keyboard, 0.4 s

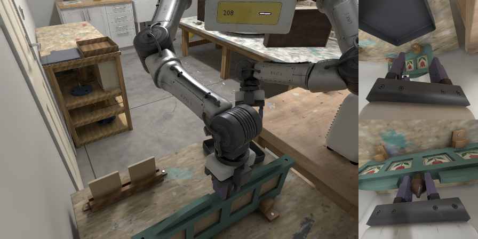R 100 438 339, 0 100 0, 86 0 51, 30. L 236 471 638, 0 82 -57, 94 -20 -28, 56. Base. Camera 1443, -1 58 81, 100 2 0

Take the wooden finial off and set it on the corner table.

R> r1 q51 x30
